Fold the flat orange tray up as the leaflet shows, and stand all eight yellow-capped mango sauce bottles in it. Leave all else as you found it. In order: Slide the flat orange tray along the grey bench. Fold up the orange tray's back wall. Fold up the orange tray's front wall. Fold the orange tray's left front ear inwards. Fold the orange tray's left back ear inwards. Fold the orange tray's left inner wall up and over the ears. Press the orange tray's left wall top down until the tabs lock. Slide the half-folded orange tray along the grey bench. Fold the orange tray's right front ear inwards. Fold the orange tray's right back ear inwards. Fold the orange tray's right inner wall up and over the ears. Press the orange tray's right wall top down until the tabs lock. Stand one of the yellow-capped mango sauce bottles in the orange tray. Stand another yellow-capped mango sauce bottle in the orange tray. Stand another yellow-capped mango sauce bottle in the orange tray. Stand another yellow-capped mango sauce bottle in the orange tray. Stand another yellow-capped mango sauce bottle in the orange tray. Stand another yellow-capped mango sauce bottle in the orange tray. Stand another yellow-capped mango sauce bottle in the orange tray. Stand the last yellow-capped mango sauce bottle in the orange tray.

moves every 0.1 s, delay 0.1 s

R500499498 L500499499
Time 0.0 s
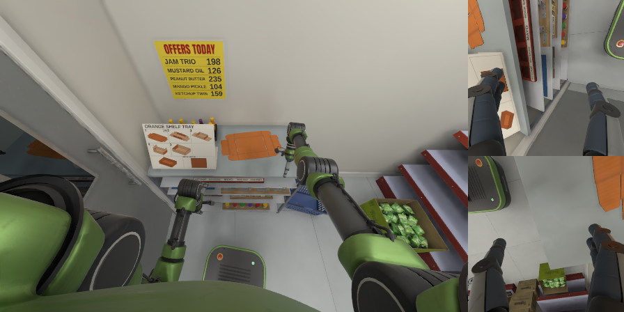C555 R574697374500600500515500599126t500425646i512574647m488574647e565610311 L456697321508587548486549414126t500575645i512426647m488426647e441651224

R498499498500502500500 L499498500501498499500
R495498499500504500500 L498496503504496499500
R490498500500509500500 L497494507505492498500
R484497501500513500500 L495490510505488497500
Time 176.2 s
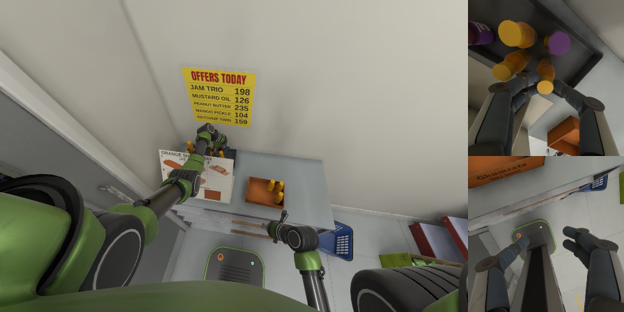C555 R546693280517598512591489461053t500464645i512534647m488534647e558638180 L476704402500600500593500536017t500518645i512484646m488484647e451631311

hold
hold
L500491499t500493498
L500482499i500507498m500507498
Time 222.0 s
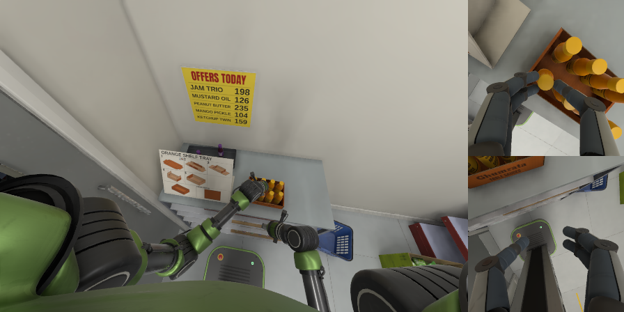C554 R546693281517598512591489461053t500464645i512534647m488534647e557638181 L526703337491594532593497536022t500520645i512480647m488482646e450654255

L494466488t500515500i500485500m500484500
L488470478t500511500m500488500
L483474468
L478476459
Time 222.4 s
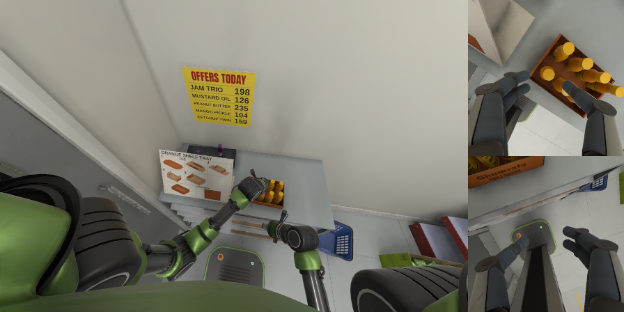C554 R546693281517598512591489461053t500464645i512534647m488534647e557638181 L524691333491594532593497536053t500536645i512466647m488466647e449654253

L475476453
L475477453i500499500
L477479458
L482484468
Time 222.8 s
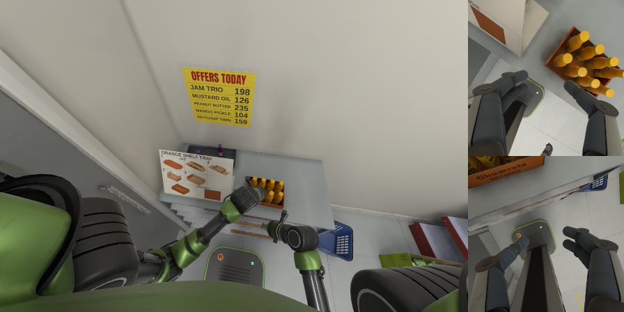C554 R546693281517598512591489461053t500464645i512534647m488534647e557638181 L517683318491594532593496536057t500538645i512464647m488463647e438654245

L488489478
L493495488
hold
L499500498
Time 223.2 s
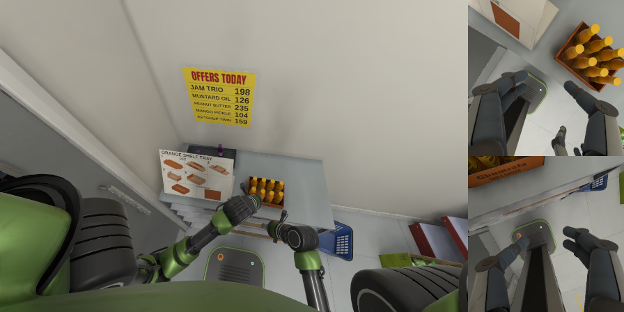C554 R546693281517598513591489461053t500464645i512534647m488534647e558638181 L512678309491594532593496536057t500538645i512463647m488463647e431653241

hold
hold
hold
hold
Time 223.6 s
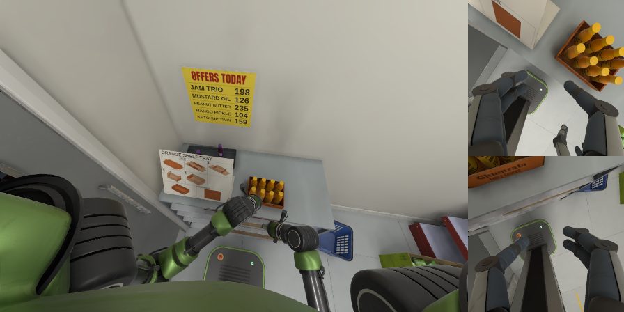C554 R546693281517598512591489461053t500464645i512534647m488534647e557638181 L511678309491594532593497536057t500538645i512463647m488463647e430653241

hold
hold
hold
hold
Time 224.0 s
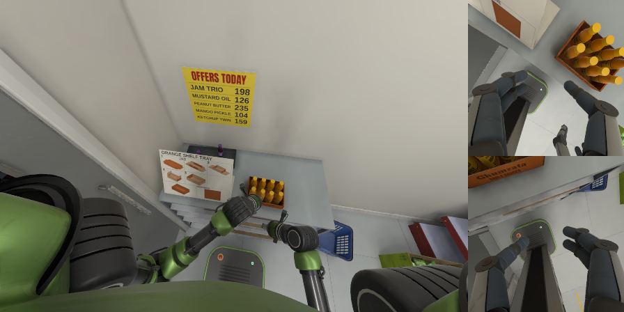C554 R546693281517598513591489461053t500464645i512534647m488534647e557638181 L511678309491594532593497536057t500538645i512463647m488463647e431653241

done
